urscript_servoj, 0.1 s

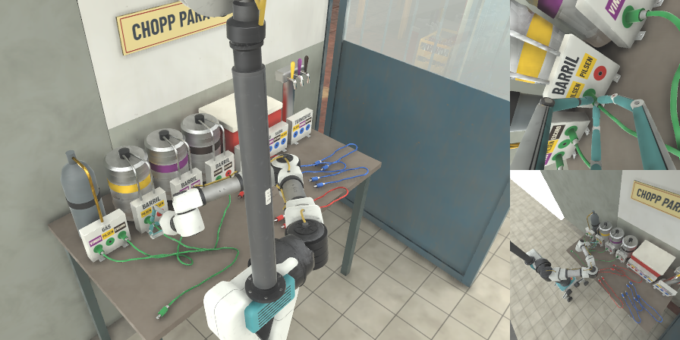R joints 85 45 -90 117 -155 74 86, 679 -111 857, 82 1 -57, -57 6 -82, 10, tips 0 -10 196, 9 7 198, -9 8 198. Torso joints 269. Base. Camera -385 424 1973, 56 -56 -61, -70 -71 1
servoj([1.4911, 0.7785, -1.5661, 2.0495, -2.7014, 1.2912, 1.5007])
rq_move(241)
set_thumb([0.000, -0.010, 0.196])
set_index([0.009, 0.007, 0.198])
set_middle([-0.009, 0.008, 0.198])
set_torso([0.269])
set_base([0.000, 0.000, 0.0000])

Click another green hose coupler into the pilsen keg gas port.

servoj([1.4893, 0.7703, -1.5604, 2.0165, -2.7294, 1.2711, 1.5018])
rq_move(255)
set_thumb([0.000, -0.007, 0.194])
set_index([-0.009, -0.005, 0.191])
set_middle([0.008, -0.005, 0.191])
set_base([0.000, 0.000, -0.0001])
